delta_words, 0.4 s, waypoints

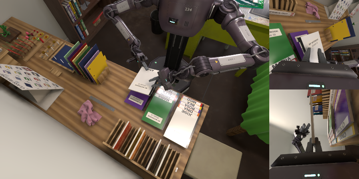R 18 848 553, 36 -22 -91, 6 98 -21, 7. L 46 767 407, -75 65 14, -38 -59 72, 24. Base. Camera 950, -7 90 43, 100 8 0

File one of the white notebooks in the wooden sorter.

R left 7 up 38 near 15 tipnear 11 ccw 5 tipright 2 close 7 L right 24 up 73 near 27 tipaway 6 ccw 1 tipleft 2 B500500500
